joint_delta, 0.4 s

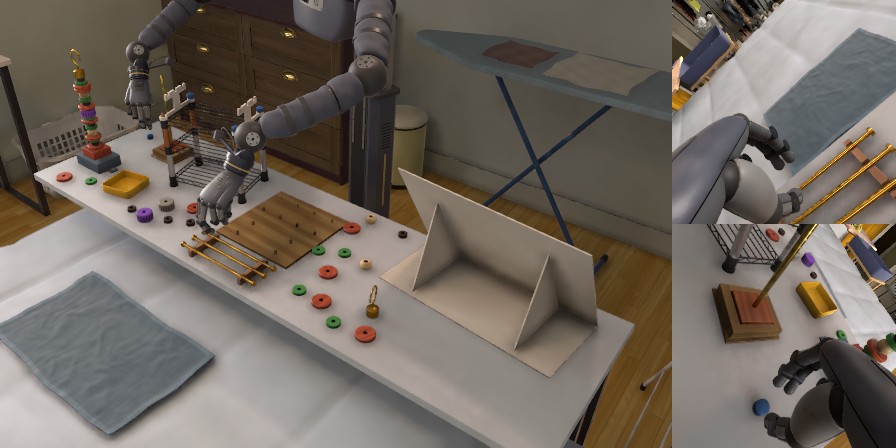R joints 54 49 -82 63 118 -42 -73, 560 -312 56, 0 0 -100, 47 88 0, 28, tips 15 25 124, 23 68 126, 6 68 126, -10 40 66, -21 39 59. L joints 54 49 -69 63 52 -40 34, 660 420 115, 0 0 -100, -99 -17 0, 27, tips 15 -26 124, 24 -68 126, 7 -68 126, -10 -40 66, -21 -39 60. Torso joints 815. Base. Camera 1143 1618 982, -47 -68 -57, -83 56 0

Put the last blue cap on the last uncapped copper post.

R461452529417521492436500t500500500i500499500m500500500l500500499 L500501500501500500501499t500500500i500500500m500500500r500500500l501500499 B500500500
